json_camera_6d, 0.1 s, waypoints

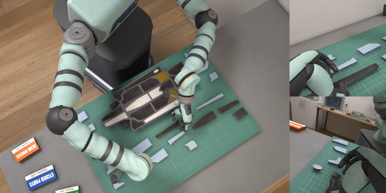R -153 221 953, -46 42 78, -45 -87 20, 16, tips 14 19 90, 14 59 92, 5 36 62. L 124 110 983, -41 51 76, -54 -80 24, 14, tips 14 -20 90, 14 -58 92, 5 -37 62. Base. Camera 1016, 0 -27 -96
{"right": {"position": [-0.153, 0.221, 0.953], "rotation": [-0.763, 0.264, -0.590, -0.453, -0.869, 0.197], "gripper": 0.016, "thumb": [0.014, 0.019, 0.090], "index": [0.014, 0.059, 0.092], "middle": [0.005, 0.036, 0.062]}, "left": {"position": [0.124, 0.110, 0.983], "rotation": [-0.733, 0.313, -0.605, -0.544, -0.803, 0.244], "gripper": 0.014, "thumb": [0.014, -0.020, 0.090], "index": [0.014, -0.058, 0.092], "middle": [0.005, -0.037, 0.062]}, "base": [0.000, 0.000, 0.000]}

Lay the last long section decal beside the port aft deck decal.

{"right": {"position": [-0.152, 0.221, 0.952], "rotation": [-0.762, 0.265, -0.590, -0.454, -0.869, 0.197], "gripper": 0.017, "thumb": [0.014, 0.019, 0.090], "index": [0.014, 0.059, 0.092], "middle": [0.005, 0.036, 0.062]}, "left": {"position": [0.125, 0.117, 1.002], "rotation": [-0.732, 0.314, -0.604, -0.545, -0.802, 0.244], "gripper": 0.014, "thumb": [0.014, -0.021, 0.090], "index": [0.014, -0.058, 0.092], "middle": [0.005, -0.037, 0.062]}, "base": [0.000, 0.000, 0.000]}
